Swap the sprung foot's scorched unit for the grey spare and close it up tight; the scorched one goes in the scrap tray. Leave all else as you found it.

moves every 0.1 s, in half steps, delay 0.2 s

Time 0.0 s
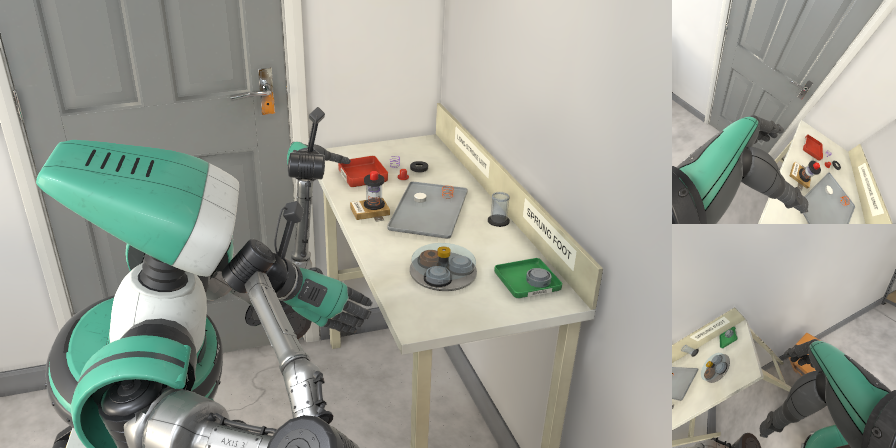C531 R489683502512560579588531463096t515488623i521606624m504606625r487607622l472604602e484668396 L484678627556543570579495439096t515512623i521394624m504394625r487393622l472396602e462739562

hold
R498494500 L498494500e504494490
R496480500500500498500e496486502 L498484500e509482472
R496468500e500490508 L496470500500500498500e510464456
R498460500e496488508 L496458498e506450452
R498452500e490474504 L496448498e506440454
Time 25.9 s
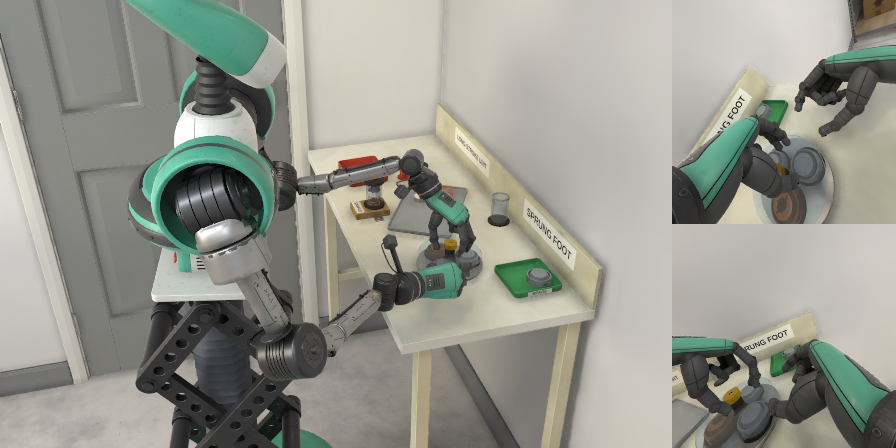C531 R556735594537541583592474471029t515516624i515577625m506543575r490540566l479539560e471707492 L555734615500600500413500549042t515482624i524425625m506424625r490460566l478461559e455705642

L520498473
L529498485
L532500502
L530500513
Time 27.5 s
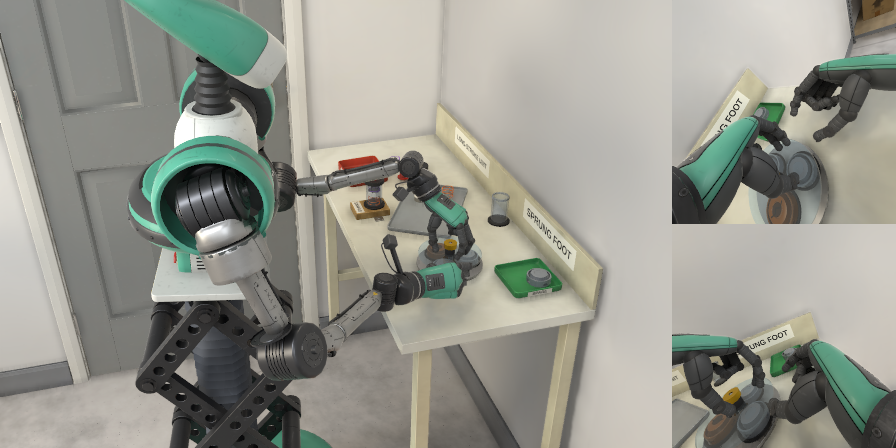C531 R556735594537541583592474471029t515516624i515577625m506543575r490540566l479539560e471707492 L555734611500600500413500549042t515482624i524425625m506424625r490460566l478461559e455705641

L532500495
L531500508
L523498523
L512498532
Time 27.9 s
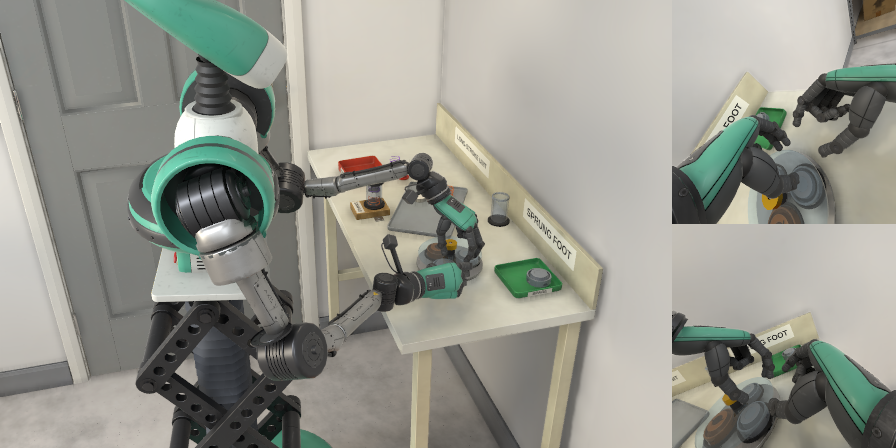C531 R556735594537541583592474471029t515516624i515577625m506543575r490540566l479539560e471707492 L560734609500600500413500549042t515482624i524425625m506424625r490460566l478461559e460705639

L498498532
L484500528
L472500520
L467500510
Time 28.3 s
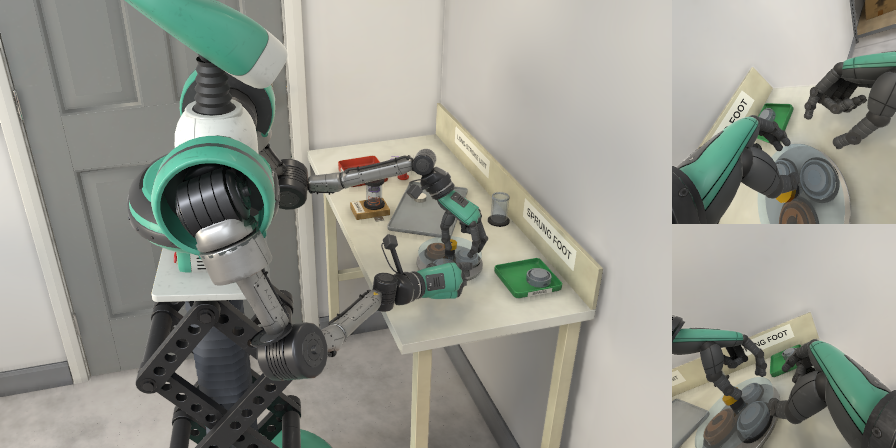C531 R556735594537541583592474471029t515516624i515577625m506543575r490540566l479539560e471707492 L562734615500600500413500549042t516481624i524425625m506424625r490460566l478461559e462703641

L470500502t499501500
L476500501
L478498500e482506498
L479500498
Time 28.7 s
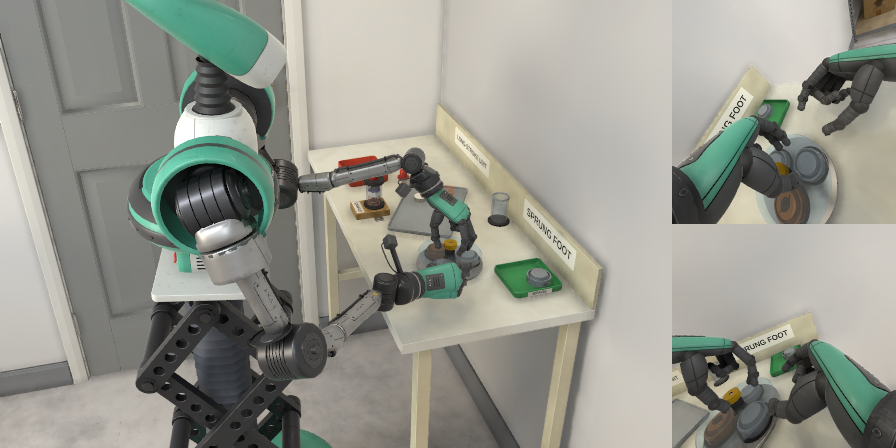C531 R556735594537541583592474471029t515516624i515577625m506543575r490540566l479539560e471707492 L556734617500600500413500549042t515482624i524425625m506424625r490460566l478461559e455704643

L486500496
L492504497
L497502498
hold
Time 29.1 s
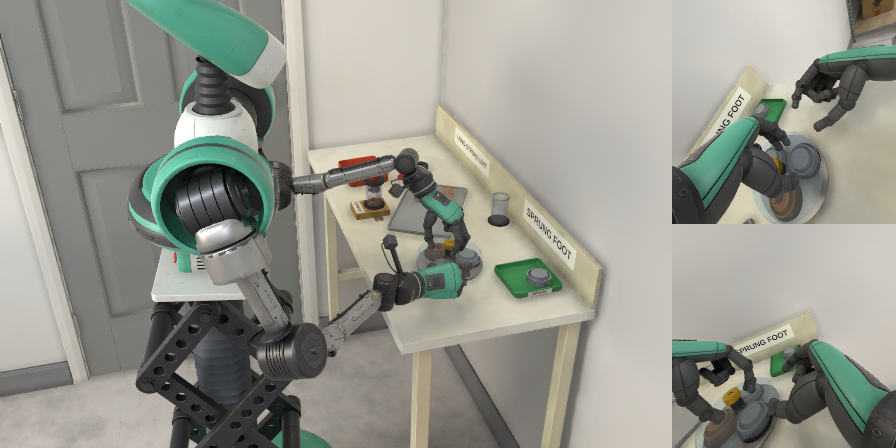C531 R556735594537541583592474471029t515516624i515577625m506543575r490540566l479539560e471707492 L553734616500600500413500549042t515482624i524425625m506424625r490460566l478461559e452705643

hold
L504500505
L508502513500502500500
L515502522
L518504527500502500500
